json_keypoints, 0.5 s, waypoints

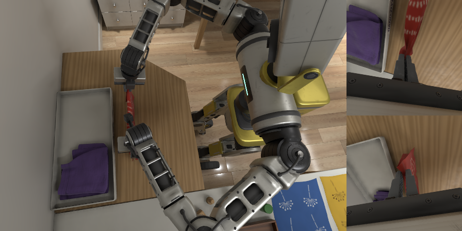R 497 -117 972, 21 1 -98, -98 -6 -21, 9. L 482 135 963, 20 1 -98, -98 -5 -21, 2. Base. Camera 397 251 1688, -11 -31 -94, -99 8 8
{"right": {"points": [472.0, -117.9, 1089.3, 510.9, -115.9, 974.9, 483.1, -117.7, 969.0]}, "left": {"points": [457.7, 133.9, 1080.6, 471.3, 134.7, 960.8, 493.3, 135.9, 965.5]}, "base": [0.0, 0.0, 0.000]}

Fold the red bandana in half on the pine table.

{"right": {"points": [460.4, -118.0, 1065.3, 504.4, -116.0, 952.8, 478.2, -117.6, 945.8]}, "left": {"points": [446.3, 133.3, 1055.7, 467.1, 134.5, 937.1, 487.2, 135.6, 942.5]}}
